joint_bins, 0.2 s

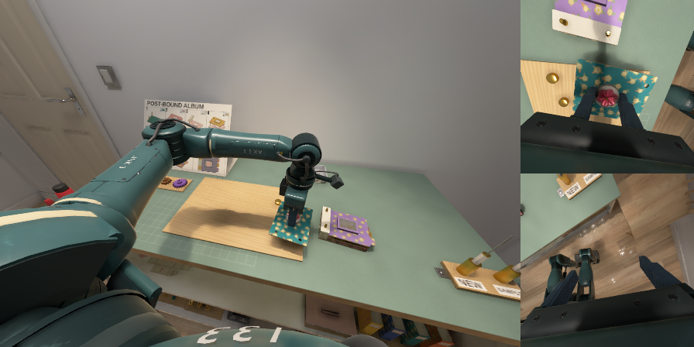R joints 15 126 0 120 128 -86 24, 304 -372 252, 0 0 -100, 0 -100 0, 110. L joints 89 35 -91 104 -91 89 -13, 439 119 70, -1 0 -100, -99 -15 1, 40. Torso joints 313. Base. Head 29 36. Camera 106 43 457, 71 39 -59, 49 -87 0

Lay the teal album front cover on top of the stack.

128 129 128 128 129 128 127 255 133 108 126 109 133 128 80 71 127 128 128 128 128 128
